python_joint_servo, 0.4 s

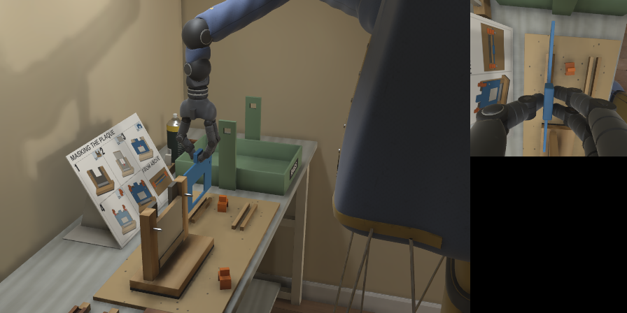R joints 107 52 -122 116 -69 1 -33, 667 -337 210, 1 0 -100, -100 -7 -1, 7, tips 0 -16 176, 15 14 178, -15 14 177. Torso joints 854. Camera 1 1133 843, 32 -87 -37, -94 -35 1
arm.servo_j([1.860, 0.911, -2.129, 2.021, -1.196, 0.009, -0.576])
arm.gripper.move(0.007)
arm.move_thumb(0.000, -0.016, 0.176)
arm.move_index(0.015, 0.014, 0.178)
arm.move_middle(-0.015, 0.014, 0.177)
torso.move(0.854)

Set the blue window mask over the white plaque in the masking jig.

arm.servo_j([1.918, 0.913, -2.108, 2.193, -1.241, 0.019, -0.414])
arm.gripper.move(0.000)
arm.move_thumb(0.000, 0.012, 0.161)
arm.move_index(0.015, -0.010, 0.167)
arm.move_middle(-0.015, -0.008, 0.167)
